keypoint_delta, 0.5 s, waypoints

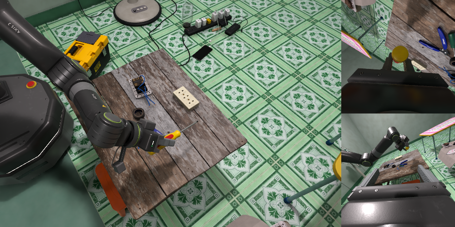R -389 522 40, 75 7 66, 60 35 -72, 110. L -13 589 272, 66 72 21, -67 45 59, 27. Camera 1080, 0 85 53, 100 0 0

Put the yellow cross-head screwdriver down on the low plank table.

R500500500500500500500500500 L421601408550448504502487523
